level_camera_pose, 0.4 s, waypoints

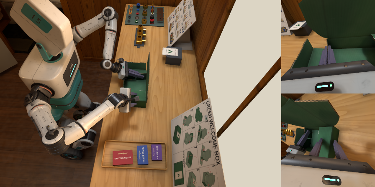R -14 949 638, 33 76 56, -2 60 -80, 48. L 33 986 853, 87 49 7, 8 0 -100, 2. Base. Camera 1029, 2 81 58, 100 -2 0
R496737410533576556498560420048 L508746463587549507508500400002 B500500500

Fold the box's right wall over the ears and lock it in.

R496740411535589531498533406041 L508748463587549507507500400000
